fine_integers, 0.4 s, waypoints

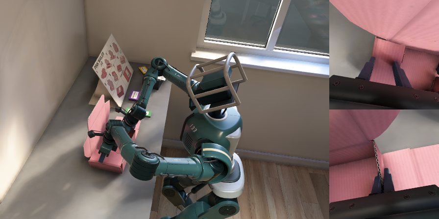R 491 -113 868, 54 -5 -84, -10 -100 0, 3. L 509 108 937, 28 -4 -96, -10 -99 1, 45. Base. Camera 245 1042 2031, 1 -77 -64, -99 -8 9
49143,-11323,86843,29852,-1490,8756,256,50931,10825,93728,30846,-1547,4452,4454,0,0,0

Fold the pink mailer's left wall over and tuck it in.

49258,-11339,85749,29921,-1475,8662,0,51143,12119,93606,31484,-1738,4389,7860,0,0,0
